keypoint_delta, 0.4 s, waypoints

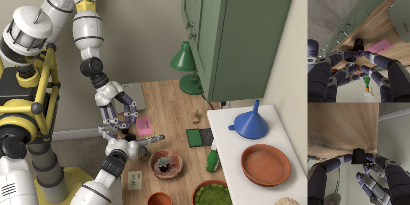R -128 1504 1187, 17 47 86, -98 0 20, 43, tips 29 -34 229, 29 35 237, -29 160 210, -29 -160 210. L -149 1469 1248, 48 80 -37, 61 0 79, 39, tips 29 31 234, 29 -34 234, -29 -19 231, -29 20 231. Camera 1559, -1 73 69, 100 1 0

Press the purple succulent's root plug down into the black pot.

R500500501486500502514500497t500506498i500489497m500500500r500500500 L506450497482500470494500502t500491497i500514496m500499500r500500500
